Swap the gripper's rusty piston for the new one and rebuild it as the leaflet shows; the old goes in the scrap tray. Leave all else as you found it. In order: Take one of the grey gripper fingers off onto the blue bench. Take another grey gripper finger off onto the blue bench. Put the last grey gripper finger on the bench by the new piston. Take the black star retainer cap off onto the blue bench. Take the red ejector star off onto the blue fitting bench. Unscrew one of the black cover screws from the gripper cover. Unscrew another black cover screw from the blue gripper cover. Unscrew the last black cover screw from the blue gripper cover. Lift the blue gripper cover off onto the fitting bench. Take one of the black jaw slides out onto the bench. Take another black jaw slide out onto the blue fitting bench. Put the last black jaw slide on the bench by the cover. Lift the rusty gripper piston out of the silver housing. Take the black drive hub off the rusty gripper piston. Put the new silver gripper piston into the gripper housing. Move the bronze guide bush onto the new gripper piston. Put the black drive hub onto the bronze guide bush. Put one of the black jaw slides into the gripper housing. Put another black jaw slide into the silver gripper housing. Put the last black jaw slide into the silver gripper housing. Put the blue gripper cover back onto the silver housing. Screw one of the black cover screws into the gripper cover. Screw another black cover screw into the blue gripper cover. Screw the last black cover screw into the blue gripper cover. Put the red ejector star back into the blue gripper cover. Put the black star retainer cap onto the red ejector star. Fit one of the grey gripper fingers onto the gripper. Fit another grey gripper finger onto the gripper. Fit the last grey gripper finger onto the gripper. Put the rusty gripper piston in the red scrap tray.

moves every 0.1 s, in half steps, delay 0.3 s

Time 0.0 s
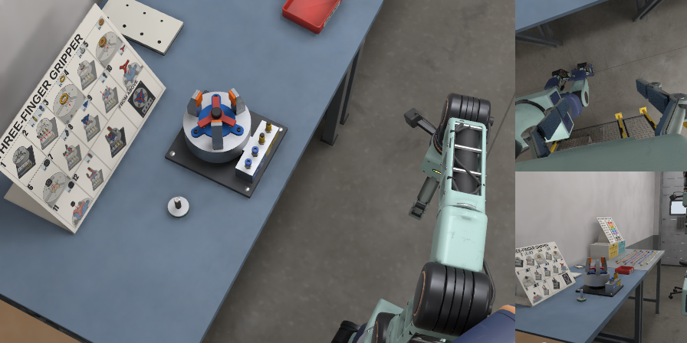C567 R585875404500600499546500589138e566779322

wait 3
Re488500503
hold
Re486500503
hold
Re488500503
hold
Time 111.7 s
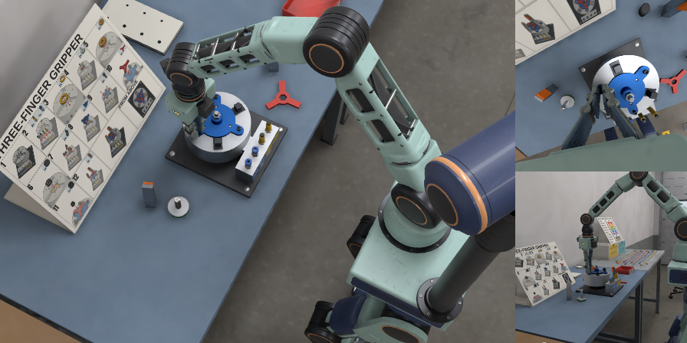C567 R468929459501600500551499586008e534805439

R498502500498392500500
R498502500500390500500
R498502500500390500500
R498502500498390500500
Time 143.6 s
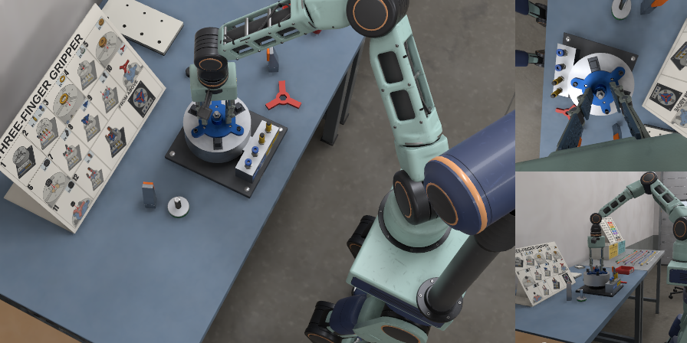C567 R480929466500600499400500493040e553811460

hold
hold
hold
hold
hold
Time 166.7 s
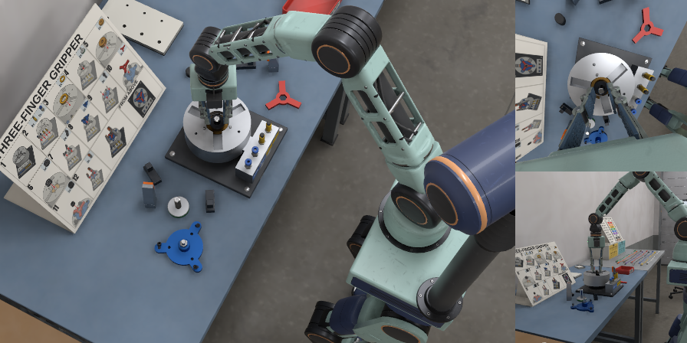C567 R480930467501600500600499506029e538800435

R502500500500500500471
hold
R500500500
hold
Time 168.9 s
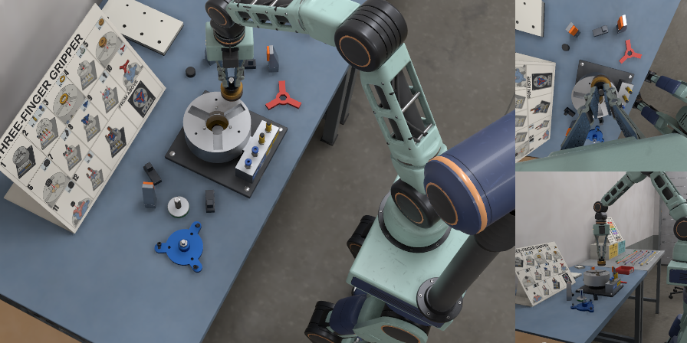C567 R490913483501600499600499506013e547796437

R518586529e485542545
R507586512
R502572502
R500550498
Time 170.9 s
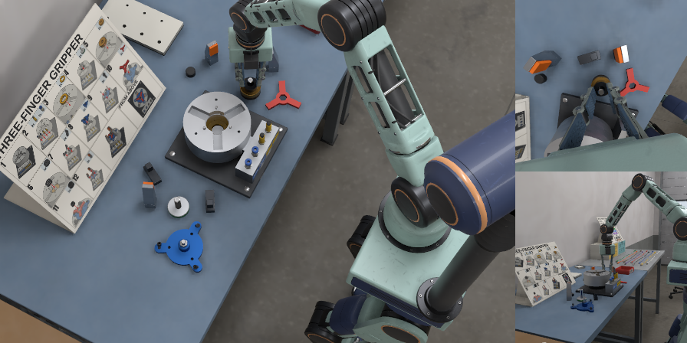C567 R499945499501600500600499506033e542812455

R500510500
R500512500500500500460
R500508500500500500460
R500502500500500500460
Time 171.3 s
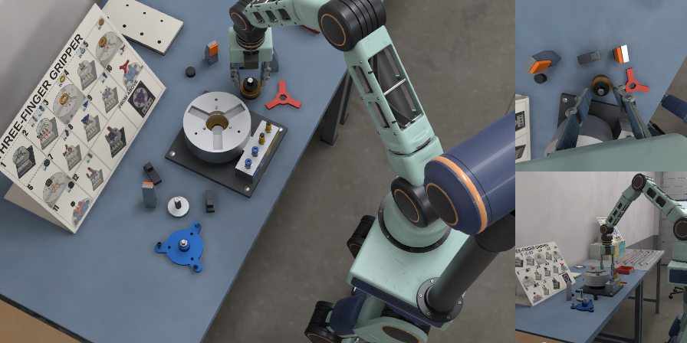C567 R499945499501600500600499506048e542812455

R500500500500500500460
hold
hold
hold
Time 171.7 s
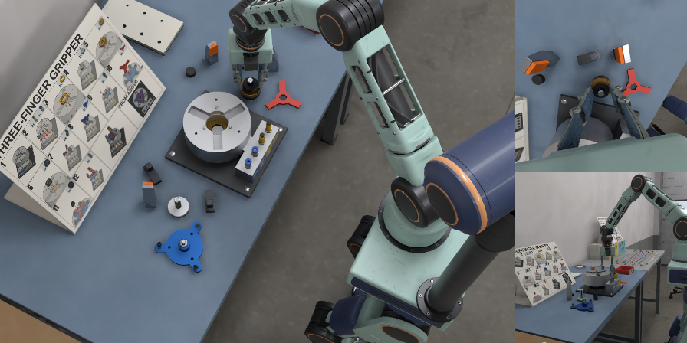C567 R499947499501600500600499506036e541813456

hold
R500482500
R500462500
R500446500
R496442500
R484458505
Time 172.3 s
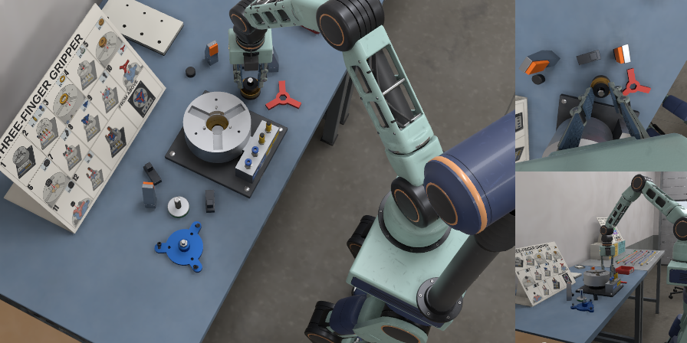C567 R499946499501600500600499506035e541813455

R469482512
R445512524
R432536529
R434558527
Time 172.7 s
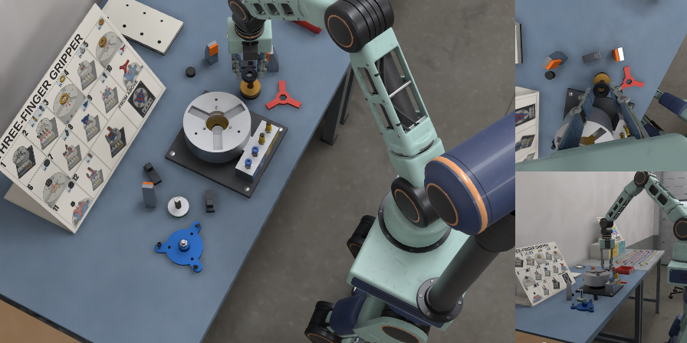C567 R498935500501600500600499506035e544808451

R445570522
R467566514
R486550507
R498532502
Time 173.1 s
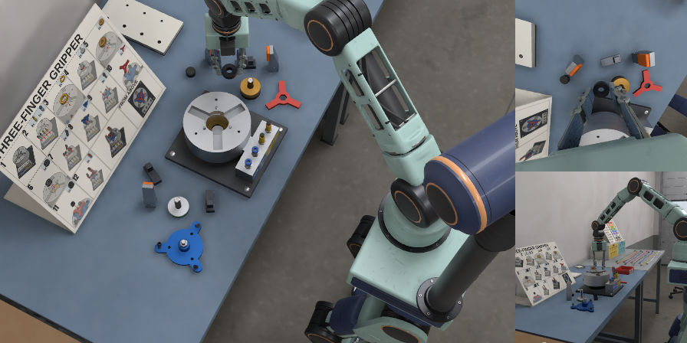C567 R485942505502600499600498506035e535819456

R500520500
hold
R500504500
hold
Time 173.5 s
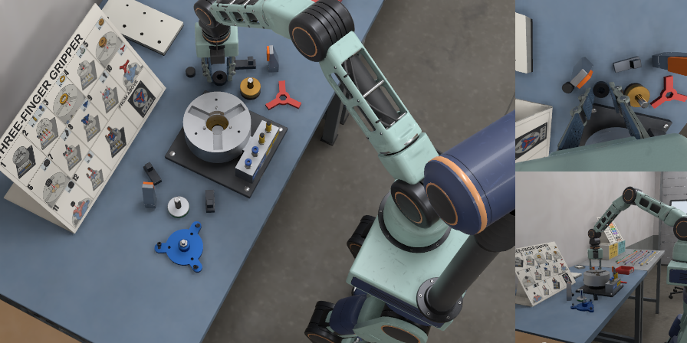C567 R480953507501600500600499506035e530828459

hold
hold
R500502500500500500514
R500502500500500500513
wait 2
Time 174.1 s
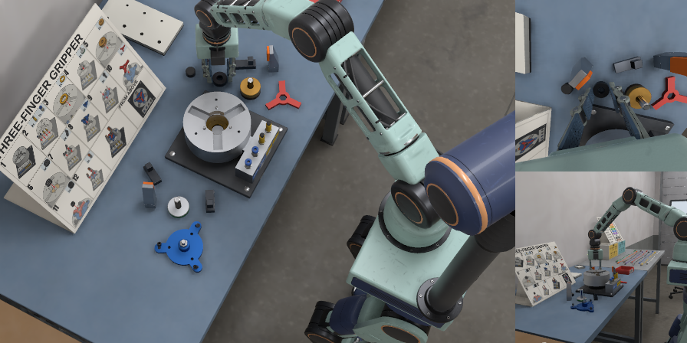C567 R480954507501600500600499506035e530829459

R500498500
R500482500
R500462500
R500436500
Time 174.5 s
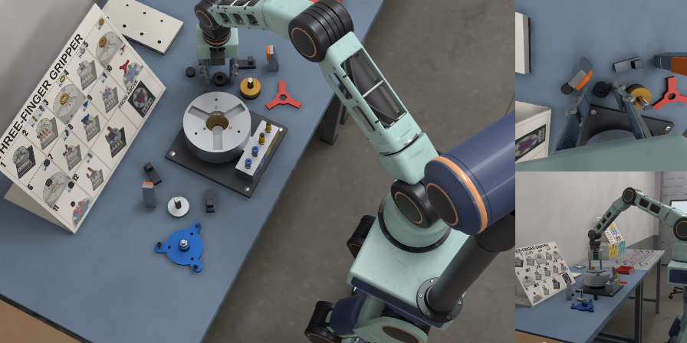C567 R480954507501600500600499506048e530829459

R500420498500500500480
R497420490e521456481
R494428474
R486442449
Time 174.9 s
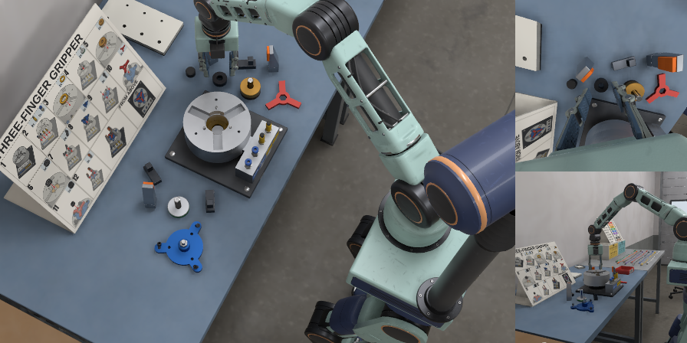C567 R480944507501600500600499506048e531824457

R477452425
R476464411
R474474406
R473482402
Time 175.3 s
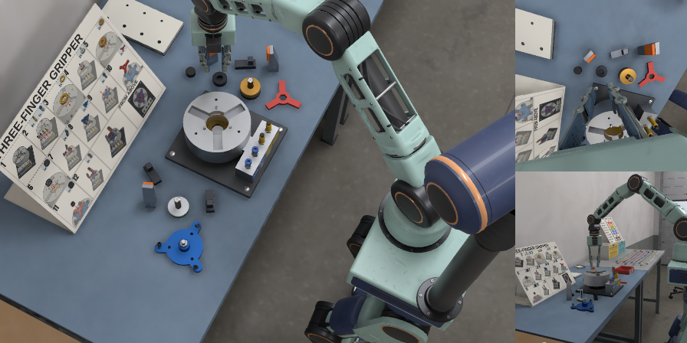C567 R478929499500600500600500506028e535814451

R473490402
R473494402
R473498402
R471502400
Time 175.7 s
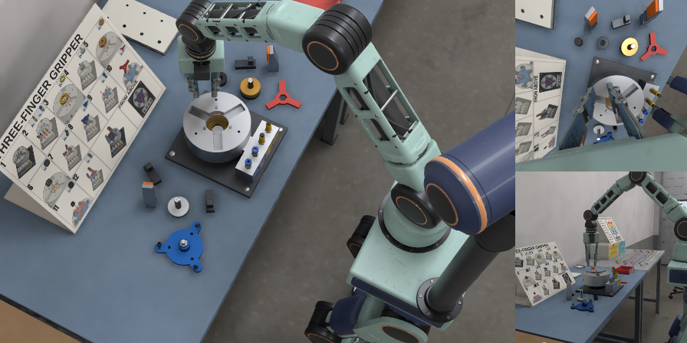C567 R473924478501600501600499506028e534805440

R471506402e488492467
R473510402
R475516403
R473524402
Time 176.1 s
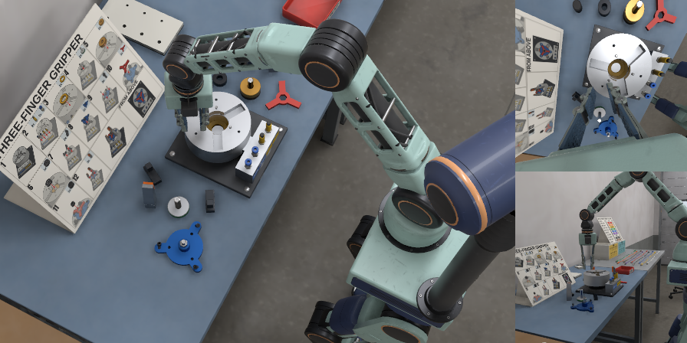C567 R467924457501600501600499506028e532801430

R474530408
R476540415
R479546427
R487546453
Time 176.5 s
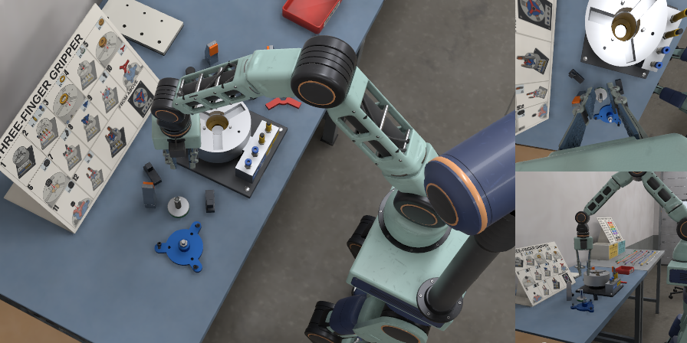C567 R461928436501600501600499506028e528801422

R495538478
R500522494
hold
hold
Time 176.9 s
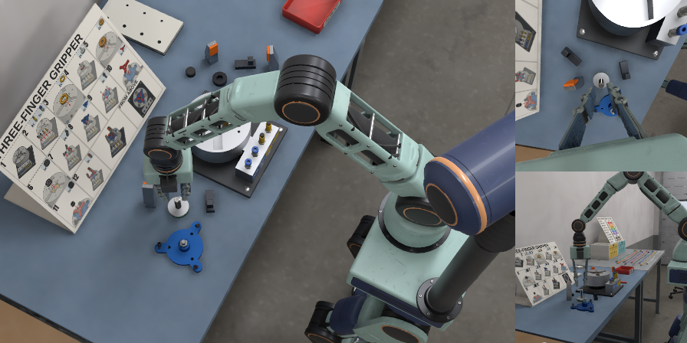C567 R458937422501600501600499506028e521805416

hold
R500510504
R501522508
R500528506
R500526502
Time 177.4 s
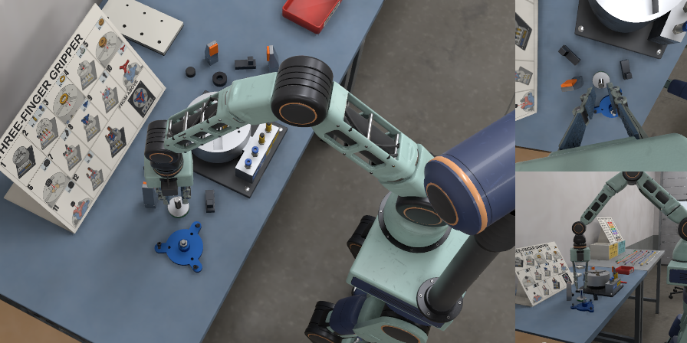C567 R458939422501600500600499506028e519807416

R500516500
hold
hold
R500500500500500500472
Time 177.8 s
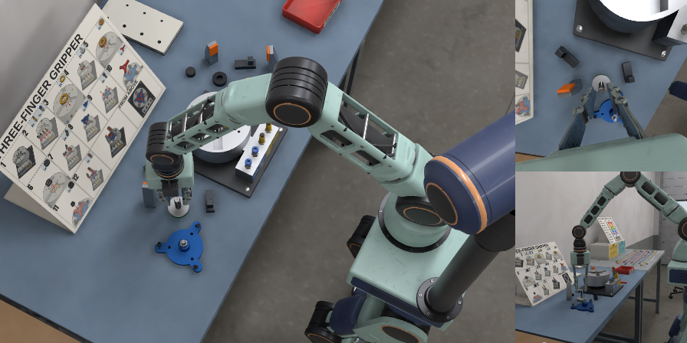C567 R458944423501600500600499506028e517809417

hold
hold
hold
hold
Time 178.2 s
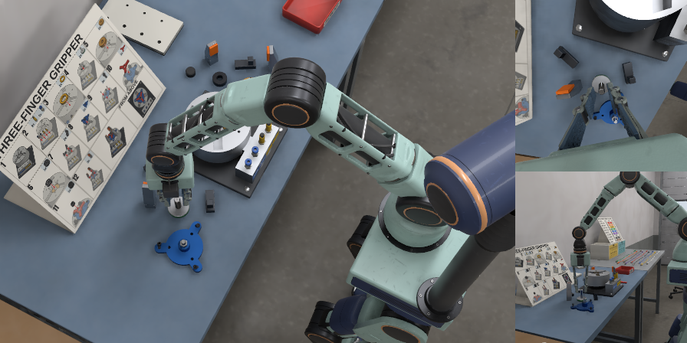C567 R458945423501600500600499506027e517810417

hold
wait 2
R500480498
R500460500
R505436508
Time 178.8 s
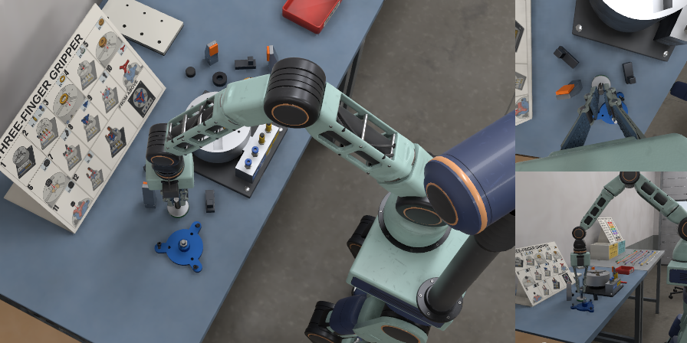C567 R458945423501600500600499506013e517810417

R509422517
R519418537
R528424556e554464520
R537438570
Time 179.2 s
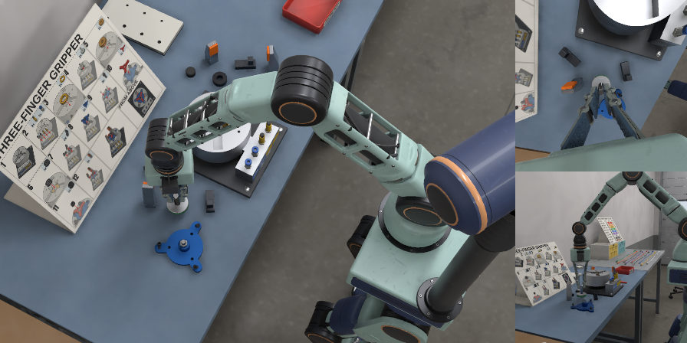C567 R458937424501600500600499506013e521805416

R541446579
R544456583
R544464587
R546476589
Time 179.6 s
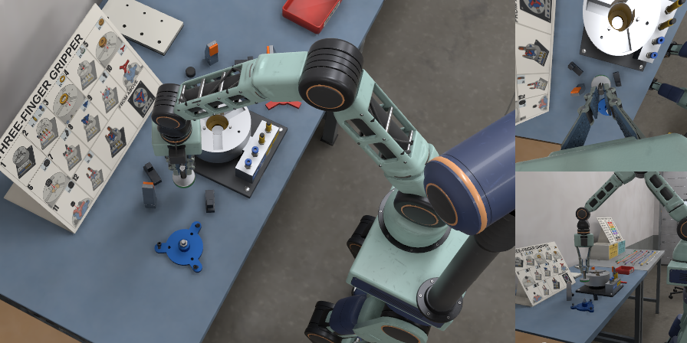C567 R464921435500600500600500506013e532797419

R544488587
R539504578
R532520560
R518530535
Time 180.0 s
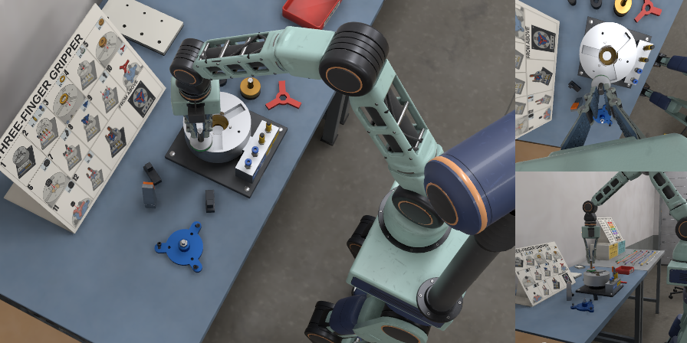C567 R473913453501600500600499506013e540794424

R507532514
R502520502
R500506500
hold
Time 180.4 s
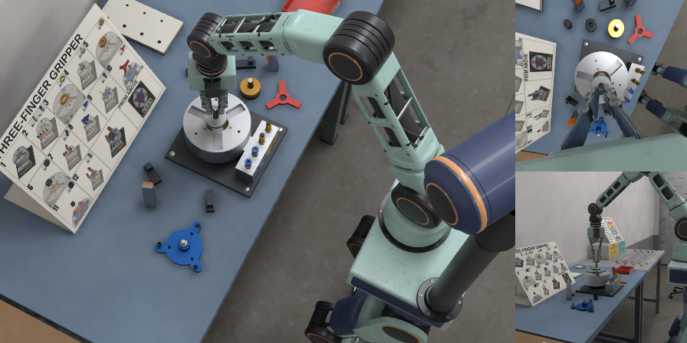C567 R480917466501600499600499506013e541795430

hold
hold
R500500500
R500504500
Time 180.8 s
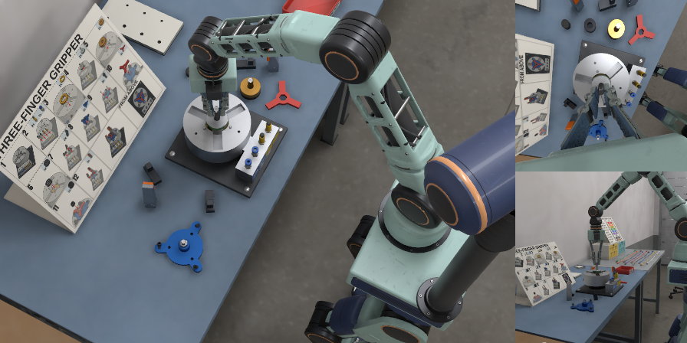C567 R480919467501600500600499506013e540796430

R500508500
R500508500
R500508500
R500510500
R500512500
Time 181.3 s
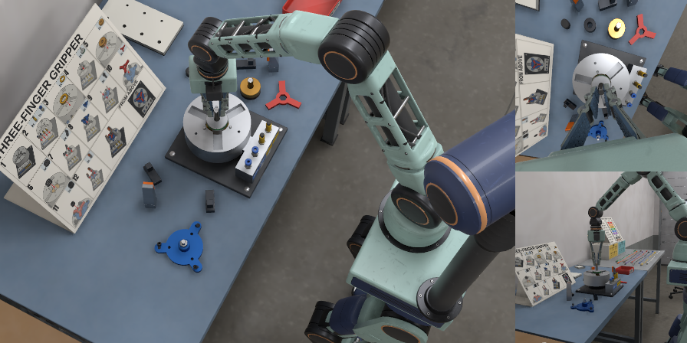C567 R480920467501600500600499506013e540797431

R500510500
R502510500
R502510500
R500510500
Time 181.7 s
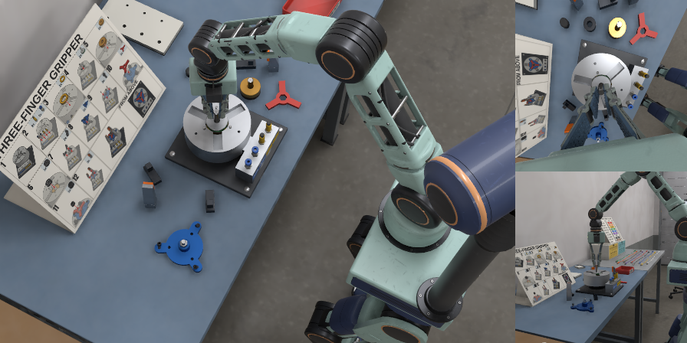C567 R480923467501600500600499506013e539797431

R500508500
R500510500
R500510500
R500510500
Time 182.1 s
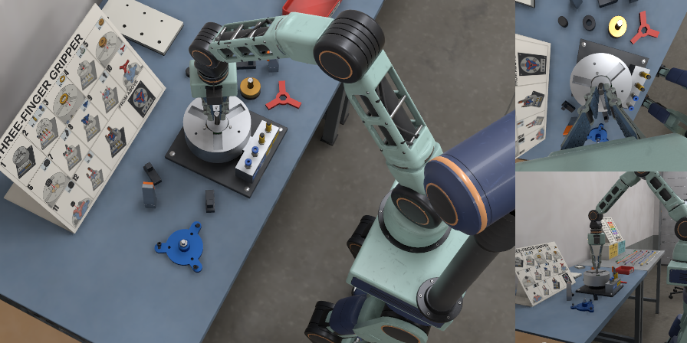C567 R480925467501600500600499506013e538798432

R500510500
R500510500
R500510500
R500508500
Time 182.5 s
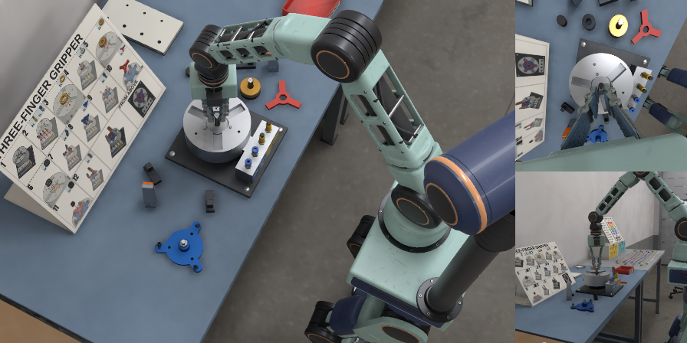C567 R480927467501600500600499506013e537799433

R500508500
R500510500
R500510500
hold
